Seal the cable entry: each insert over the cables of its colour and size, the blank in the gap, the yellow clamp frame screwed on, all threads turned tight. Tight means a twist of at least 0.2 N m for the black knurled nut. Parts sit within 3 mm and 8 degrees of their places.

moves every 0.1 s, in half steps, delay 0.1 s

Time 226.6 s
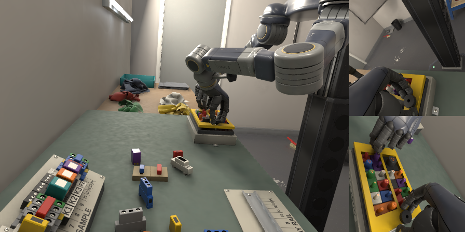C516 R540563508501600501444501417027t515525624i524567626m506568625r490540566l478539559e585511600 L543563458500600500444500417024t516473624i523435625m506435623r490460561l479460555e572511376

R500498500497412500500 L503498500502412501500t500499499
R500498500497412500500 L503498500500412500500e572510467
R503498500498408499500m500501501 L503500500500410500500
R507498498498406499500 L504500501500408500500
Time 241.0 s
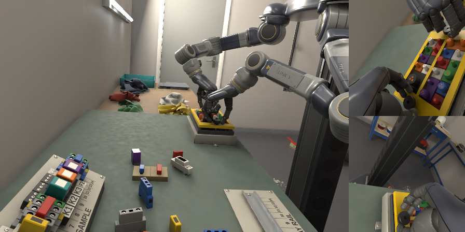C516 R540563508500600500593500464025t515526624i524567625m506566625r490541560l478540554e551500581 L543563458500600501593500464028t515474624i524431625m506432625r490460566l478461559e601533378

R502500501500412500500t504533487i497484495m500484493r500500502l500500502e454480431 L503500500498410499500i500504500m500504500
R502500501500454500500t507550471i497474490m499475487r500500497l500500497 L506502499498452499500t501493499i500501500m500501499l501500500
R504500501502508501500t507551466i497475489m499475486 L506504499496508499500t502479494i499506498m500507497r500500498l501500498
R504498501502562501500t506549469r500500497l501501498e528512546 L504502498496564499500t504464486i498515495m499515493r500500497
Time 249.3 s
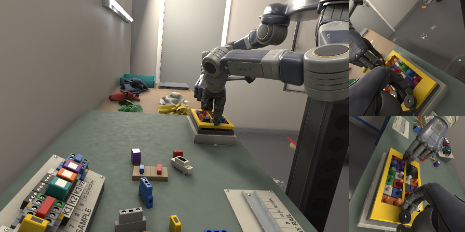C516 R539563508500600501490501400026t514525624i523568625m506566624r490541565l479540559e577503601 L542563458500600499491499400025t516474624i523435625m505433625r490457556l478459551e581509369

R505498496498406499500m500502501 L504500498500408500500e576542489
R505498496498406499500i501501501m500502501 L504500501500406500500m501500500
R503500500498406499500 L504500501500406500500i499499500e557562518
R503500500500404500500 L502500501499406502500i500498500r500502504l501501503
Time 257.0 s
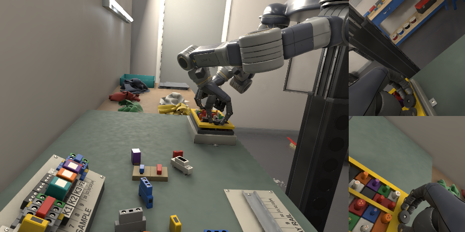C516 R540563508501600500400501500024t513528624i524567625m506567625r490543556l478542551e593543575 L543563458500600500400500501023t515473624i524435624m506435624r490457556l478458551e551502396

Rr500499501l500499501
Rt501499500m500501500r500497503l500499504 L502500501
R503498500500472500500 L502500501500470500500e512500481
R503500500500428500500r500499502l501499503 L503500500500426500500
R502500501500400500500i500501500r500500502l501499503 L503498500500400500500i499500500e560524427
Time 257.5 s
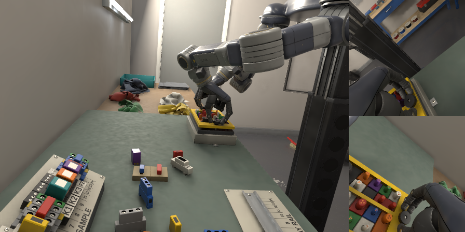C516 R540563507501600500400501492025t514527624i524567625m506568625r490540559l478540554e593541578 L543563458500600500400500492024t515473624i524435625m506434624r490457556l478458551e552501395

R504500501498394499500t500499500 L503498500502396501500
R504498501497400500500r500501504l501499503 L501498498502402501500e576522432
R503496500497408500500t501499501r500500504 L500500500500410500500
R500496500497414500500r500500504e441396526 L502500501500414500500e570514453
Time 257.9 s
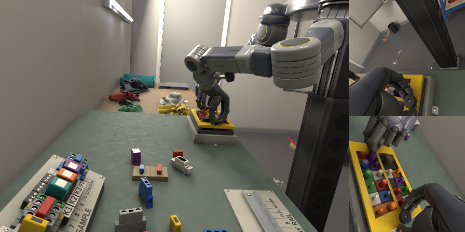C516 R540564508501600501433501426026t514526624i524567625m506568625r490540561l478539557e588517599 L543563458500600500432500426023t515473624i523435625m507435624r490457556l478458551e566507379

R497498500497416500500l500500501 L503500500500416500500
R497498500497416500500l500500501 L503500500500416500500
R501498498498414499500m500501501r500500501 L503500500500416500500e570522473
R505498496498410499500 L506500499500412500500e572538487
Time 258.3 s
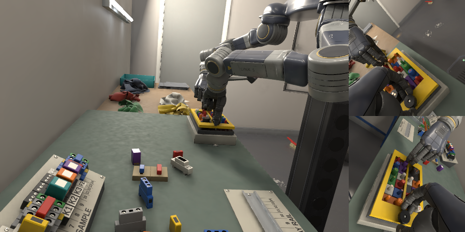C516 R539563508500600501490501401026t515526625i524568625m506566624r490540565l478539559e576500601 L542564458500600499490499400024t514473624i523435625m507435624r490457556l478458551e581510370

R507498498498406499500m500503502 L504498501500406500500i501499500
R504498498500404500500 L502498501500404500500e558560516
R501500498500404500500m501500500 L500500500500406500500
R503500500501400498500m501501500 L498500499499400502500
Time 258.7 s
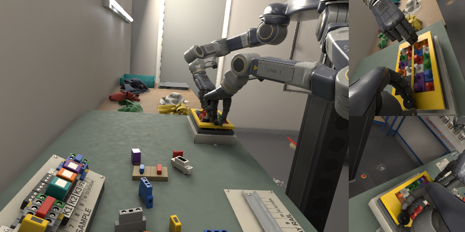C516 R539563507500600500563500422026t515526625i524568625m506566625r490540566l478539559e558500588 L543563458501600500563500422024t514473624i524435624m507434624r490457556l478458551e599524371

R504502501500394500500t500503500m501500501e424486418 L500498500499394502500i500499501m500500501r500502505l500502504
R504502501500392500500t500504500i500496501m500499501 L500498500499390502500t501497500m500499501r500502510l501502508
R502500501502392501500i500496500e439474414 L498500499497392500500t502480495i499507499m499507498r500502508l501502506
R500498500502424501500i499500500 L503500500498422499500t505461483i497517494m499516492r500500502l501500502
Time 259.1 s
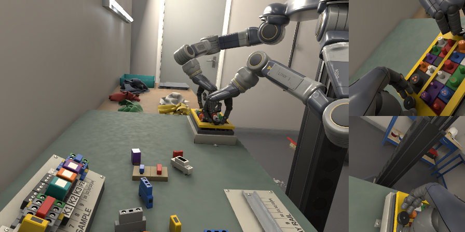C516 R540563508500600499598500480025t515527625i524568625m507566626r490540566l478539559e546498576 L543563458500600501598500480026t514474624i524434625m507434625r490459560l478460555e602540387

Ri500500499 Lt508451473i497522491m499521489r500500497l500500498
R503502502500526500500t499503499i500499500 L500502497496526499500t507459479i498515494m499518491l501500497
R503502502500576500500t500506499m500498500e535516556 L500502497496576499500t505466485i498513495m499516493r500500497l501499498
R502500501500602500500t501511497i500496499m500495498r500500498l500501499 L500502497497602500500t503473490i498507498m499512496r500500497l501499498
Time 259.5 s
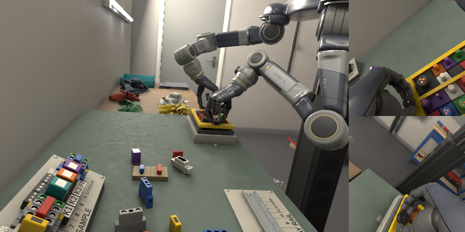C516 R540563507500600500600500497023t514527625i524565625m506564625r490540566l478539559e545498574 L543563458500600501600500497016t516469624i524440623m506437624r490460561l479461555e602543390

R502500501502610501500t501503500i500499500m500500499r500500501l500500501e568518586 L500504497498610499500t499481494i498503499m501507498l500500498
R504500501500608500500t502503500m500501500r500500501 L500504497500610500500t498487496i499500500m501504499r500499497l500500498
R504500501500604500500e579512574 L500504497500604500500t497491497i499499500m501502499l500500498
R502500501499600502500t503504499 L500502497500600500500t496494499i500499501m501501500r500499498e440400453
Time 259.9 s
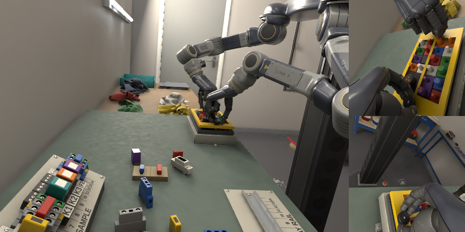C516 R540563508500600501568500427021t513527625i524564625m507563625r490540566l478539560e560501590 L543563458500600500568499426018t517470624i523438624m506437624r490459558l479460553e596520369

R502500501499598502500t503505499 L497502498500598500500t496493498m500503499r499499499l500499499
R503500500499596502500e570492547 L496500499502596501500t498486496i500504499m500507498
R503500500500592500500m499499500 L496500499503592500500t499479493i499508497m499510496r499499500
R503500500500588500500t502505499e564532521 L496500502503590500500t498481494i499506498m500509497r500499499
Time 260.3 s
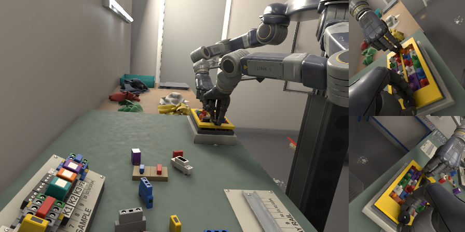C516 R540563508500600501502501400021t515529625i524564625m507565626r490540566l478539560e575500601 L543563457500600499503499400019t515470624i524438625m506436624r490458557l478459552e582509369

R503500500499586502500e582584504 L496500502502590501500l500499499
R500500500500588500500m500498499e575600484 L496498502500590500500r500499499
R500500500500590500500t501504499 L498498503500592500500t498482494
R500500500502596501500m500497499 L498500503501598498500t497484495
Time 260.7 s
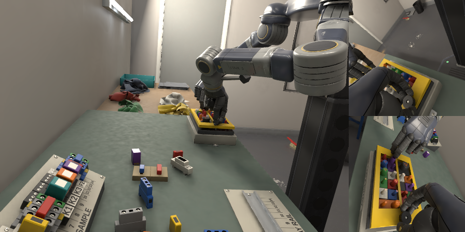C516 R540563507501600500441500420020t516530625i524564625m506566626r490540566l478539560e591519598 L543563457500600499441499419018t515470624i523438624m507436625r490457556l478458551e567506378

R499498502502602501500t500499499i500504500m500501499 L498500503501604498500t498488497i500503499m500505498e418478576
R499498502502608501500i500505500 L498498506500608500500t499497500i500501500m500502500
R500498500502600501500t500499499i500504500m500502499 L498498506500600500500t500501500i500499500m500499500e437472578
R503500500503560500500t500500499 L499498504501562498500t500502500i500498500m500498500
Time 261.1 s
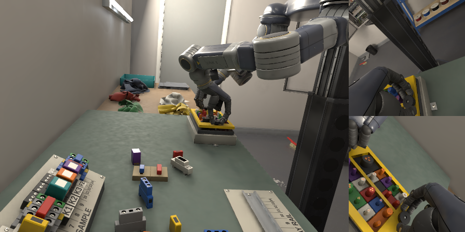C516 R539563507500600499401500483025t515527624i524568625m506566625r490540566l478539560e595542577 L543563457500600499402499482019t516471625i524437625m507436625r490457556l478458551e552502394

R504502501503520500500t500500499 Lt499502500i500497500m500497500
Rt500499500
L502498504500502500500t500501500m500499500
hold
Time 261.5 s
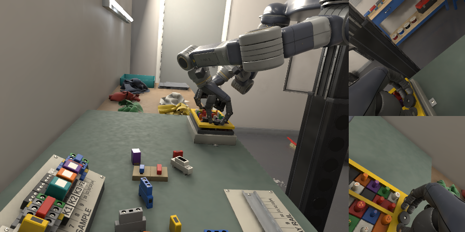C516 R539563508499600500400499501026t516527623i524568625m506568625r490540566l478539560e595544574 L543563458500600500400500500024t516473625i524434625m507433625r490457556l478458551e550501396

Rt499499501
R503500500500490500500 L501498498502490501500
R503500500501450498500 L501498498502450501500
R502500501501412498500 L503500500500410500500i499501500e550522437
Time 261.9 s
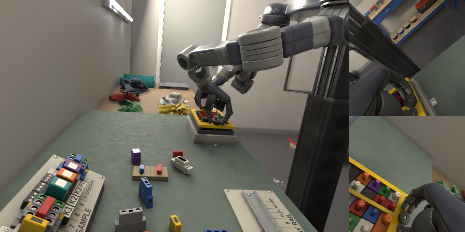C516 R540563507500600500400500497027t515525624i524568625m506568625r490540566l478539560e595543575 L543563458500600500400500498025t516473625i524434625m507433625r490457556l478458551e551501396

R503500502500396500500 L503500500500396500500
R504500501498396499500 L503498500500398500500r500501501l500501501e574524428
R504498501498402499500e454382568 L500498500502404501500
R500496500497408500500 L502500501500410500500
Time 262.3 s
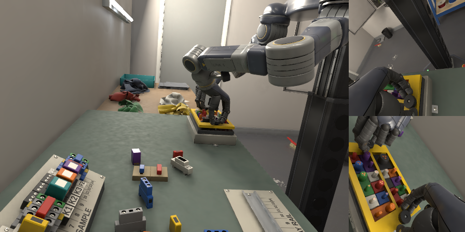C516 R540564508501600502433502426027t515525624i523567625m506568625r490540566l478539560e588515599 L543563458500600500433500426024t516473625i523435625m507435624r490458556l478459551e568507377

R499498502497412500500e442418517 L503502500500412500500e572514454
R499498502498414499500 L502500501500412500500
R500498500498414499500m500500501 L503498500500412500500
R504498498498410499500 L504500498500410500500r500500501l501500501e575536484
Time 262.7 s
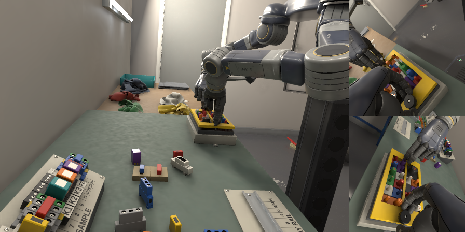C516 R539563508500600501492501400027t515525624i523568625m506567624r490540566l478539560e575503600 L543564458500600499493499400025t516474625i523435625m507433625r490458557l478459552e583510368

R508498496498404499500m501502501 L504500501500408500500i501499500
R505500496498404499500 L503498500500406500500i501498500e562558511
R501500498498404499500m500501500 L500500500500406500500i500499500
R502500501500402500500e422484434 L500500500499402502500i500499500r500500502l500500502
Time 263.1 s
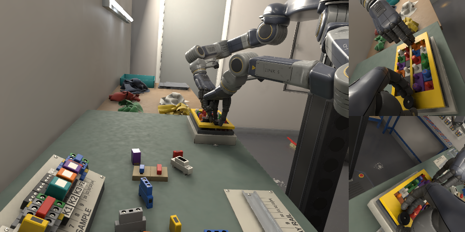C516 R540563507500600500559500419027t515525625i524568625m506566625r490540566l478539560e560503589 L543563458501600500558499419025t516474625i524434625m507433625r490458558l478459553e598523371

R504502501502396501500 L500498500499396502500i500499500r500501504l501502503
R504502501502392501500t500502500m500502501e425478414 L500498500499390502500t499498500i500498501r500502508l501502507
R503500500501390498500t501515496i499493498m500495498r500500499l501500499 L500500500497390500500t501485496i499505499m499505498r500501505l501501504
R502498501501412498500t504535486i498483495m499483493r500500497l501500497e453478430 L501500498497410500500t503466487i498515496m499514495r500500501l500500501
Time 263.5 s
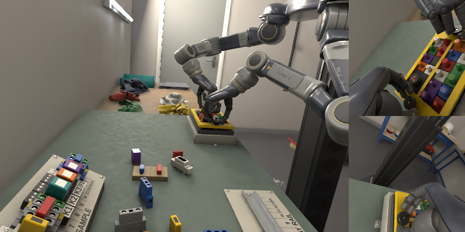C516 R540563507500600499599500485027t515526625i524568625m506568625r490540566l478539560e544499572 L543563458500600501599500484026t515474625i524432625m507433625r490460564l479461558e602544392

R502500501500456500500t507550470i497474489m499475487 L504502498498452499500t507450472i497525490m499523489r500500497l500500497
R504500501502508501500t507550469i497476490r500500497 L501502498497508500500m499520490r500500497l501500497
R506500502502562501500t505544476i497479492m500481491r500500497l501501497 L498502499497564500500t507458479i498516494m498518492r500500497
R506500502499598502500t505539480i496482493m502485493e552522577 L501502498497598500500t507465484i498511496m496514494r500500497l501499498
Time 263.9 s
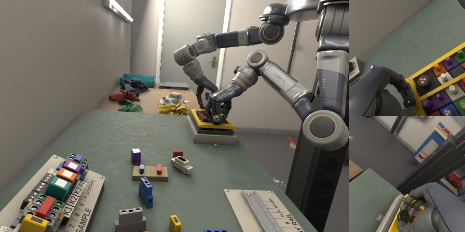C516 R539563507500600500600500503015t516532623i524563624m502560623r490540563l479539557e544499572 L543563458500600501600500502016t513470624i524440623m507437623r490460562l479461556e602544391

R507500500499610502500t504535484i497485495m503488495r500500497 L502502497497610500500t505471489i498507498m499510497l500500498
R507500500500610500500t504528488i497488496m504494497r500500497l500500498e576522582 L501504498498610499500t502479493i498504499m500506498r500500497l500500498
R506500502500606500500t503520493i498492498m503497499l500500498 L501504498498606499500t500486496i499502499m501504499l500500498e458390423
R509500502500604500500t502512497i498495499m503501501r500501497l500500498 L500502497500602500500t499490498i500501500m501502500r500499497l500499498
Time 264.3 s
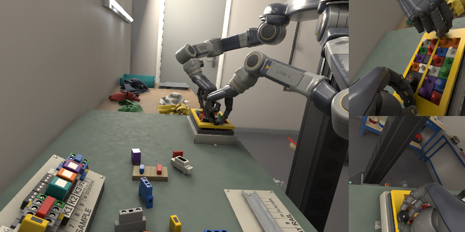C516 R539563507499600500573501431015t514531623i524564625m504560623r490540560l479540554e559502589 L543563458500600499572499430017t516470624i523438624m505437624r490460559l479461553e597521370

R509500502498602499500t502507498i498497499m502501501l500501498e583508560 L498502499501598498500t498493498i501500500m501501500e438424476
R507502500498598499500t503505499i499498499m501501501e576500549 L498502499500596500500t498490497i500502499m500502499l500499499
R507502500500594500500t505504499i499499499m500502500r500501499l500501499 L497500500502594501500m500503499r499499499l500499499
R507500500500592500500t506506499i499497499m500499500r499502500l500501500e568522526 L499500502503590500500t499487496i499504499m500505498r499498499
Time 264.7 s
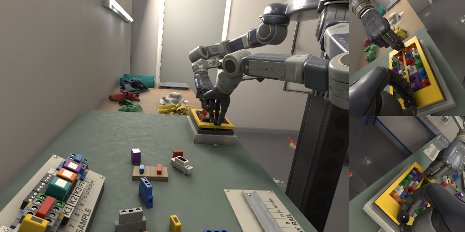C516 R539563508500600501508501400019t512530624i523564625m506563625r490541557l479541552e575503600 L543563457500600499508499400019t516470624i524437624m506436624r490459557l479459552e584510368

R506500499498590499500t507512497i499494499m500496499l500500501e569548512 L499500502501590498500t500479493i499508498m500508497l500499500
R507500498497590500500t507521493i499490497m500490496r500501501 L498500503500590500500t501472489i498512496m500512495
R507498498499590502500t507531487i498485495m500486494 L498498503500590500500
R505498496499596502500t507528488m500488494r500500499l500501499e554610451 L500498503500596500500t500473490e418480563
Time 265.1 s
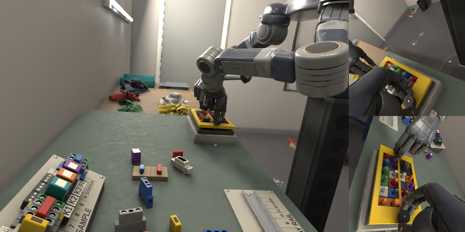C516 R539563508500600501446501416018t514531624i523565625m506563624r490543558l478541552e588515599 L543563457500600499445499416017t516469624i524438624m506437624r490457556l478458551e568507378

R504498495499604502500t506524491i498487496m500489496 L500498503503604500500t500477492i498509497m499510497
R504496495499608502500t502510498i500495499m500496499r500500499l500500499 L500498503501608498500t500490497i499504499m500504499e420470580
R502496494498608503500t500499500i500501500m500501500r500500501l500499501 L500498503501608498500t500501500i500499500m500499500
R502496497498576503500t501498500i500502500m500502500 L500498503500576500500t498502500i501498500m501497500
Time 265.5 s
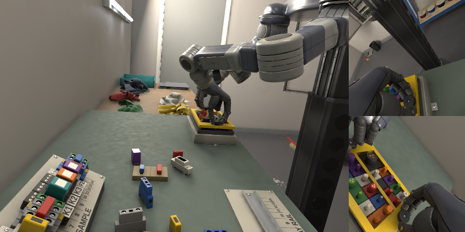C516 R540563508501600501406501467017t513531624i523564625m506563624r490543557l478542551e594535586 L543563457500600500405500467018t518470624i523437624m506437624r490457556l478458551e556503389

R502496497499534502500t503498500i500503500
L500498503500508500500i500499500
hold
Ri500498500
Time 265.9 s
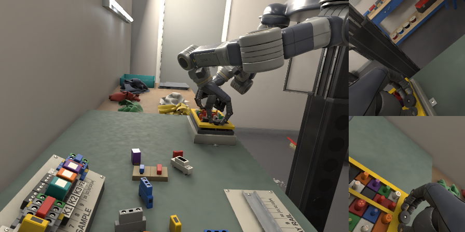C516 R540563508500600500400500501023t514528624i523567625m506566625r490543558l478541553e594544574 L543564458500600500400500500023t516472624i524435624m507434624r490457556l478458551e551501396

Lm500501500
Rm499500499
R503500500
R503502500500498500500 L503500500500498500500
R502500501500468500500t500501500 L503502500500468500500e514502478
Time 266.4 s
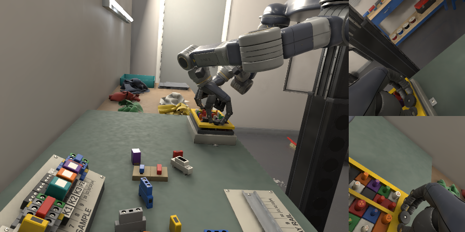C516 R540563508500600500400500501023t514528624i523565625m506566624r490543558l478541553e594544574 L543563458500600500400500501023t516472624i524435625m507435624r490457556l478458551e551501396

R502500501500432500500 L502500501500432500500
R503500500500414500500 L503500500500414500500
R504500501498410499500 L503500500502410501500e561522436
R504500501498408499500 L501498498502410501500
